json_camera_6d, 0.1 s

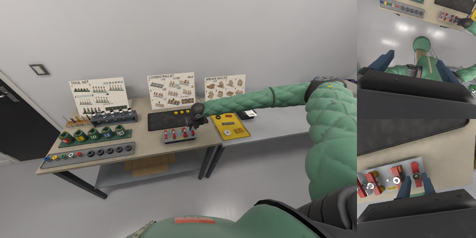R 101 65 845, -4 54 84, 98 -13 13, 30. L -319 -252 67, 0 70 71, 98 -13 12, 110. Base. Head -10 45. Camera 741, 0 -70 -71
{"right": {"position": [0.101, 0.065, 0.845], "rotation": [-0.178, -0.830, 0.529, 0.983, -0.128, 0.130], "gripper": 0.030}, "left": {"position": [-0.319, -0.252, 0.067], "rotation": [-0.174, -0.701, 0.691, 0.985, -0.126, 0.121], "gripper": 0.110}, "base": [0.000, 0.000, 0.000], "head": [-0.175, 0.784]}

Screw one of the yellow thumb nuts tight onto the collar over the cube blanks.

{"right": {"position": [0.093, 0.040, 0.845], "rotation": [-0.178, -0.823, 0.540, 0.983, -0.126, 0.132], "gripper": 0.033}, "left": {"position": [-0.319, -0.251, 0.065], "rotation": [-0.174, -0.701, 0.691, 0.985, -0.126, 0.121], "gripper": 0.110}, "base": [0.000, 0.000, 0.000], "head": [-0.175, 0.784]}
